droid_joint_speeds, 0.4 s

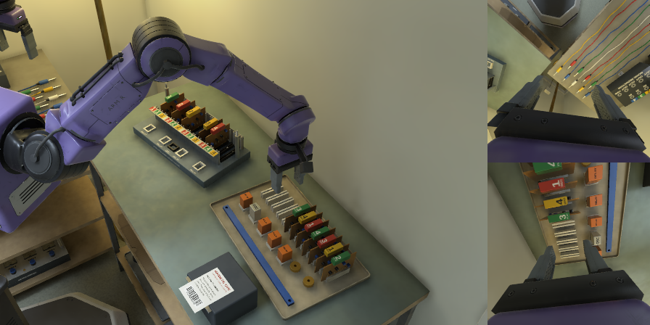R joints 146 31 -39 89 16 -55 -88, 394 -611 129, 0 0 -100, -80 60 0, 55. L joints 137 53 56 114 85 103 -160, 443 217 266, 0 0 -100, 0 100 0, 94. Torso joints 743. Base. Camera -435 -858 1018, 66 29 -69, 40 -91 0

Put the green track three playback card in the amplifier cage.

[-0.04, 0.19, -0.05, -0.19, -0.03, -0.06, -0.08, 0.42, 0.00, 0.01, 0.00, 0.00, 0.00, 0.00, 0.00, 0.00, 0.000, 0.000, 0.000, 0.000]
